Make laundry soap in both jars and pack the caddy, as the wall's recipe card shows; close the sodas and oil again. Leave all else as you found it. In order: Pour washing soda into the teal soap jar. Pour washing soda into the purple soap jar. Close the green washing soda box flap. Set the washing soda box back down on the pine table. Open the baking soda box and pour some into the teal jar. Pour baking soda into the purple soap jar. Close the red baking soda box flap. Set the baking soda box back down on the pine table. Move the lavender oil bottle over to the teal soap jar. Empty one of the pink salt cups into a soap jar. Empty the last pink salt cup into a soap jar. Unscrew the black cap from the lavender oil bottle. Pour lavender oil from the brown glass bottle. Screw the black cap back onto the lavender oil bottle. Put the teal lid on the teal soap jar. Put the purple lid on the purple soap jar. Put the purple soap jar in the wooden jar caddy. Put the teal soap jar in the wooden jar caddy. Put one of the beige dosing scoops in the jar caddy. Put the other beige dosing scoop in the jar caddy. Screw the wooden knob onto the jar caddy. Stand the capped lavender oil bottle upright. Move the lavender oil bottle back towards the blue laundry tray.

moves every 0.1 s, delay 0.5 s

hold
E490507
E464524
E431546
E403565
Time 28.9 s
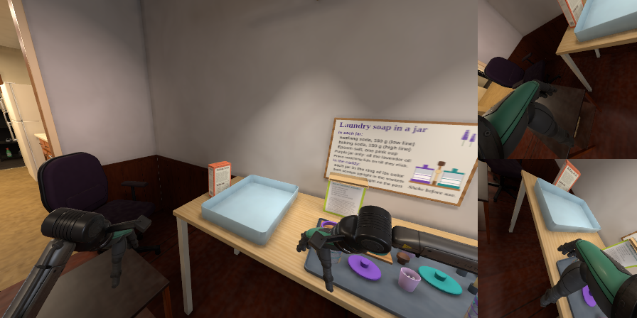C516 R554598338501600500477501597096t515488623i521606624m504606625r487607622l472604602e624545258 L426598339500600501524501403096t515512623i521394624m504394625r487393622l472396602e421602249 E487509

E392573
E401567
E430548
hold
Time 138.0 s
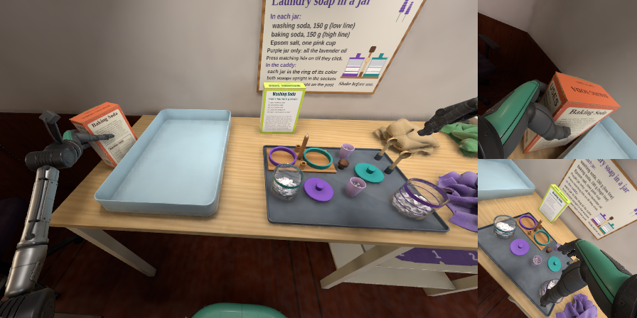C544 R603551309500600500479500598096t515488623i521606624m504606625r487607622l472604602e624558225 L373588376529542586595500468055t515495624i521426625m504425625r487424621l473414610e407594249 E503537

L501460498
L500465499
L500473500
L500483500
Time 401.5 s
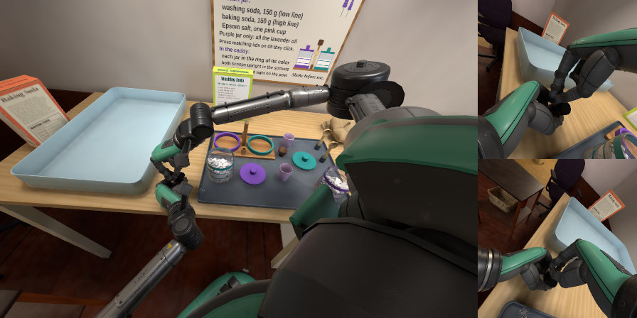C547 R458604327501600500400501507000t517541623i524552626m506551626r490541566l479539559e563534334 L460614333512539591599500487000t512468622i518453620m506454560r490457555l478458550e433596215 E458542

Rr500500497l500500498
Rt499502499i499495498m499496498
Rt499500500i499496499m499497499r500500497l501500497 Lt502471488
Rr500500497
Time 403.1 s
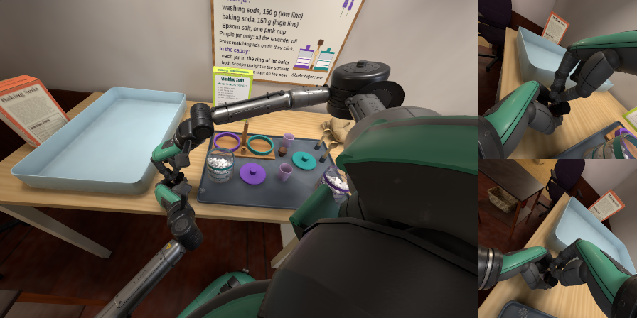C547 R458605327501600500400501507000t516543623i524552626m506550625r490541560l478540555e563534334 L460613333512538592599500486000t510467622i519453620m506454561r490457555l478458550e432596215 E458542

hold
Rr500500502
Rl501500501
hold
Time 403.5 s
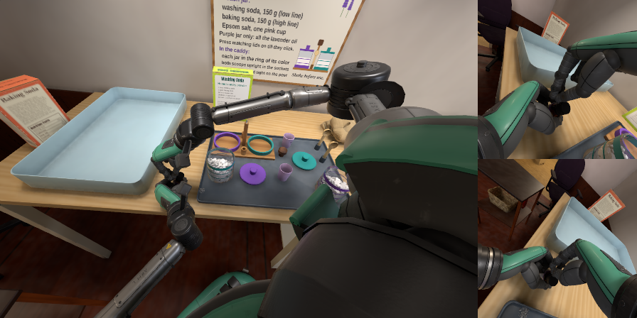C547 R459605327501600500400501507000t516544623i524552626m507550625r490542558l478541553e563534334 L460613333513538592599500486000t510467622i519453620m506454561r490457555l478458550e432596215 E458542

hold
hold
hold
Lt501472489
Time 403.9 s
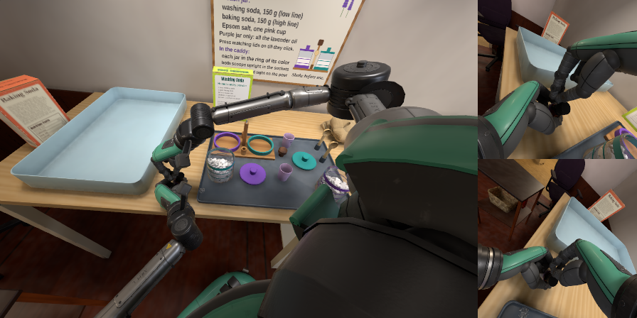C547 R459605327501600500400501507000t516543623i524552626m507550625r490542560l478540554e563534334 L460613333513538592599500486000t509467622i519453620m506454560r490457555l478458551e432596215 E458542

Rt499499500
hold
hold
hold
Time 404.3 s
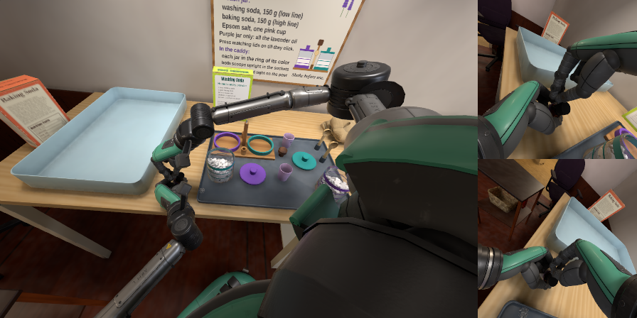C547 R459605327501600500400501507000t516543623i524552626m507550625r490542560l479540555e563534334 L460613333513538592599500486000t509467622i519453620m506454560r490457555l478458551e432596215 E458542

hold
hold
hold
hold
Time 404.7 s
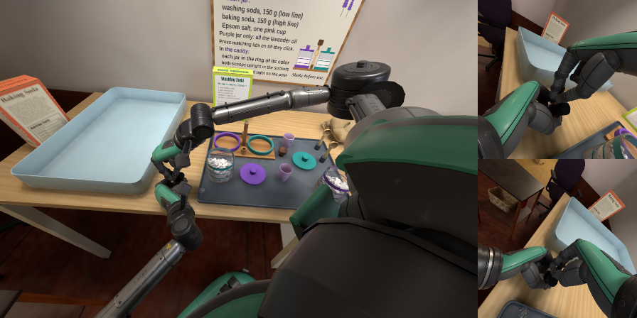C547 R459605327501600500400501507000t516543623i524552626m506550625r490542560l479540555e563534334 L460613333513538592599500486000t508467622i519454620m506454560r490457555l478458551e432596215 E458542

hold
hold
hold
hold
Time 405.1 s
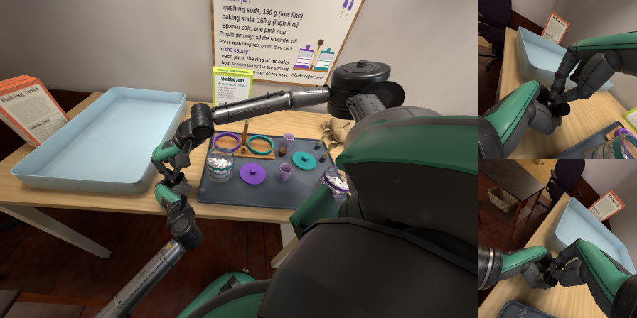C547 R459605327501600500400501507000t516543623i524552626m506550625r490542560l479540555e563534334 L460613333513538592599500486000t508467622i519454620m506454560r490457555l478458551e432596215 E458542

hold
hold
hold
hold
